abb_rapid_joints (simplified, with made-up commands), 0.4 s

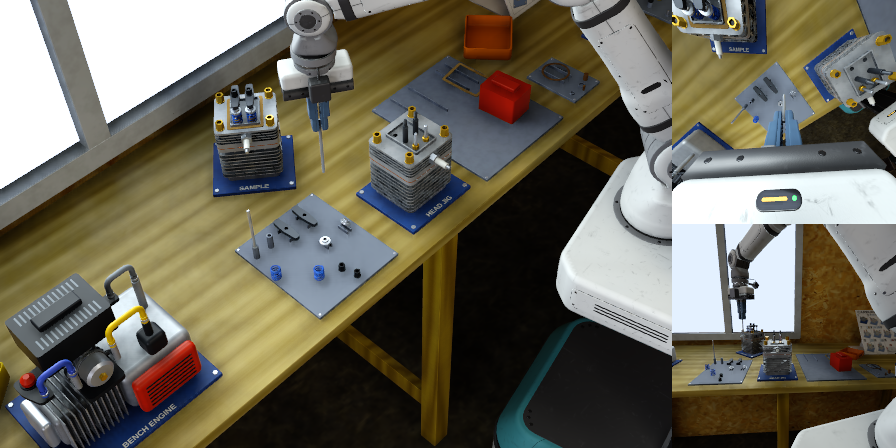R joints -31 27 79 0 74 75, 562 298 230, 1 1 -100, -70 -71 -1, 4. Torso joints 464. Base. Camera -150 1203 1247, 41 -53 -74, -83 -56 -6
MoveAbsJ [-30.7,27.0,78.7,0.1,73.7,75.3], v10, fine, tool0;
g_MoveTo 3.8;
Set_torso [464.0];
Set_base [0.0,0.0,0.0];

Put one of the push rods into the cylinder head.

MoveAbsJ [-24.6,15.5,89.6,-0.1,75.0,61.8], v300, fine, tool0;
g_MoveTo 0.0;
Set_base [-0.2,0.0,0.0];
